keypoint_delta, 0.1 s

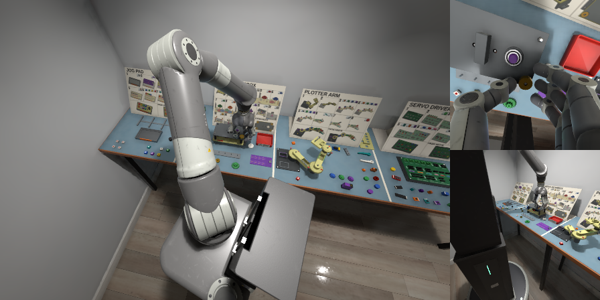R 96 758 617, 3 100 0, 100 -3 5, 30, tips 0 -27 175, 30 22 177, 0 27 179, -30 22 177. Base. Head -64 56. Camera 874, 0 83 56, 100 0 0

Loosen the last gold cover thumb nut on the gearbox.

R500500500504500500495500500t500500501i500502501m500498500r500502501 B500500500
